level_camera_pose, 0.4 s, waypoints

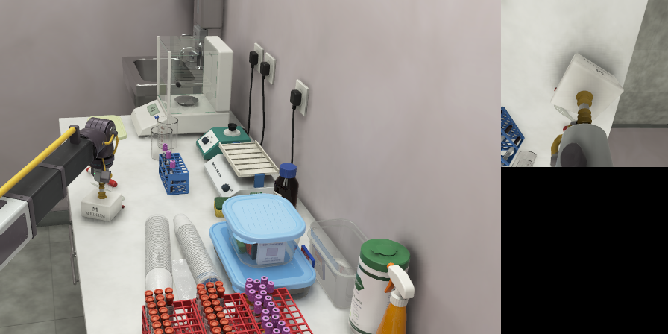R -345 861 1569, 0 100 0, -85 0 -52, 0. Camera 913, 3 43 90, 100 -7 0
R414715642500600500415500448000

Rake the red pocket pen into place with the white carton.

R415715634500600500415500447000
